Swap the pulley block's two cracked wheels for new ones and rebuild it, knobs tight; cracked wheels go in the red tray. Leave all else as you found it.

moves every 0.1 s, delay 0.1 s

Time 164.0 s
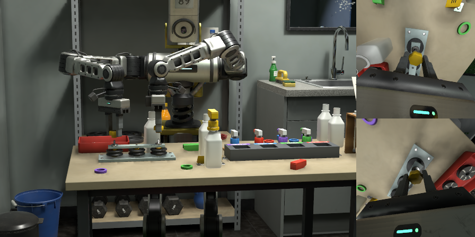C510 R443599742500600500420500560035e396539797 L482596747500600500506500400034e542521781

L500508500
L500505500
hold
hold
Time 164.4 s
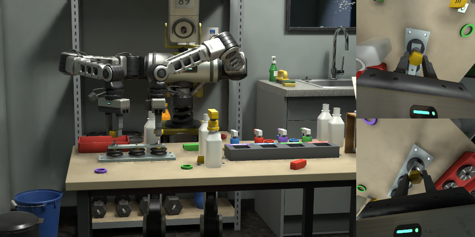C510 R443599742500600500420500560035e396539797 L482599748500600500506500400034e542522781

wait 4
R500503500 L500502500
R500506500 L500506500
R500510500 L500511500
R500512500 L500512500
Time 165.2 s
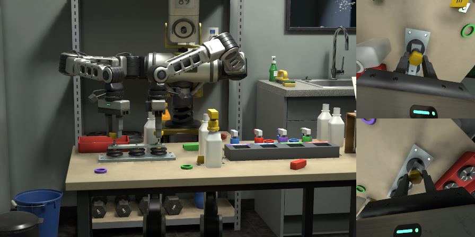C510 R443601742500600500420500560035e396540797 L482601748500600500506500400034e542523780

R500510500 L500509500
R500506500 L500506500
hold
hold
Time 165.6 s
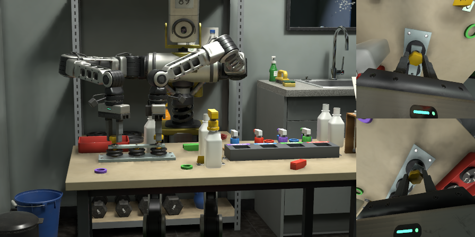C510 R443604742500600500420500560035e396541796 L482604748500600500506500400034e541525780

R500502500500523500500 L500502500500523500500
R500502500500547499500e500498500 L500502500500546500500
R500502500500556500500 L500502500500555500500
R500502500500556500500 L500502500500556500500
